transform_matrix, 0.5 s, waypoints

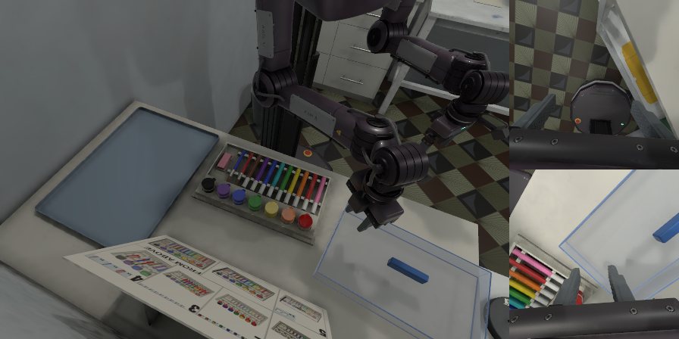R 493 -228 101, -1 -1 -100, 99 -16 -1, 40. L 434 95 98, 0 0 -100, 0 -100 0, 110. Base. Camera 606 -577 670, -49 30 -82, 49 87 2
right matrix: 0.156 0.988 -0.008 0.493 0.988 -0.156 -0.006 -0.228 -0.007 -0.007 -1.000 0.101; gripper: 0.040
left matrix: 1.000 0.000 -0.002 0.434 0.000 -1.000 0.001 0.095 -0.002 -0.001 -1.000 0.098; gripper: 0.110
base: 0.000 0.000 0.000

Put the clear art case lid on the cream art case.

right matrix: 0.817 0.577 -0.001 0.621 0.577 -0.817 -0.006 -0.200 -0.004 0.004 -1.000 0.098
left matrix: 1.000 0.000 -0.001 0.433 0.000 -1.000 0.000 0.095 -0.001 0.000 -1.000 0.099
